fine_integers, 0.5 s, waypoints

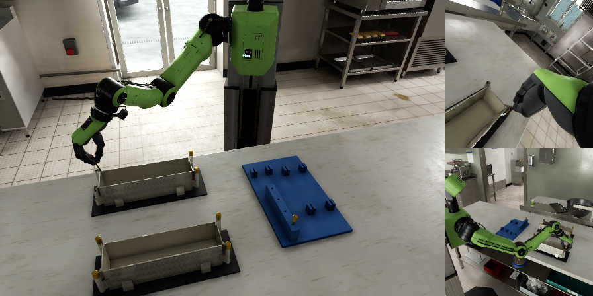R 651 -466 127, 2 1 -100, 64 -77 0, 0, tips 15 39 123, 21 53 124, 4 54 125, -13 49 122. Base. Camera 1330 0 712, -80 -8 -60, -10 99 0
65070,-46599,12720,-29482,-10672,-395,0,1510,3929,12302,2077,5256,12440,444,5377,12478,-1284,4926,12189,0,0,0

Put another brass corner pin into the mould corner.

65094,-46675,10029,-29518,-10531,-376,0,1595,4225,12245,2067,5033,12440,458,5225,12402,-1284,4826,12189,-3,0,-1
